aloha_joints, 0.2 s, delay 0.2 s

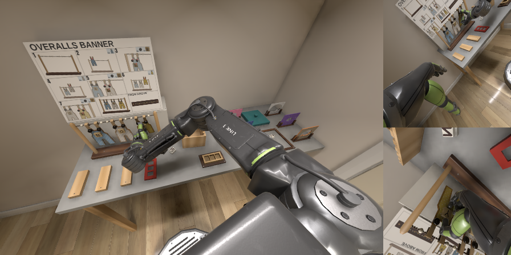R joints 85 7 -118 89 14 -92 -61, 606 -58 140, 90 -25 35, 34 -11 -93, 18, tips 17 24 107, 17 70 108, 6 44 68, -10 41 60, -22 40 54. L joints 137 107 -108 105 106 -88 -32, 328 483 239, 0 -1 -100, -81 58 -1, 96, tips 15 12 123, 21 -106 124, 4 -106 125, -13 -107 122, -28 -104 102. Torso joints 441. Base. Head -30 44. Camera 94 -37 564, 62 -36 -69, -49 -87 0
[2.392, 1.864, -1.884, 1.826, 1.848, -1.545, -0.553, 1.00, 0.015, 0.012, 0.123, 0.021, -0.106, 0.124, 0.004, -0.106, 0.125, -0.013, -0.107, 0.122, -0.028, -0.104, 0.102, 1.479, 0.122, -2.056, 1.556, 0.242, -1.598, -1.057, 0.19, 0.017, 0.024, 0.107, 0.017, 0.070, 0.108, 0.006, 0.044, 0.068, -0.010, 0.041, 0.060, -0.022, 0.040, 0.054, 0.441, 0.000, 0.000, 0.000, -0.517, 0.767]

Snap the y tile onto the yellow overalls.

[2.392, 1.863, -1.884, 1.825, 1.848, -1.544, -0.553, 1.00, 0.015, 0.012, 0.123, 0.021, -0.106, 0.124, 0.004, -0.106, 0.125, -0.013, -0.107, 0.122, -0.028, -0.104, 0.102, 1.505, 0.158, -1.968, 1.627, 0.394, -1.577, -1.132, 0.19, 0.017, 0.024, 0.107, 0.017, 0.070, 0.108, 0.006, 0.044, 0.069, -0.010, 0.041, 0.062, -0.021, 0.040, 0.056, 0.441, 0.000, 0.000, 0.000, -0.516, 0.767]
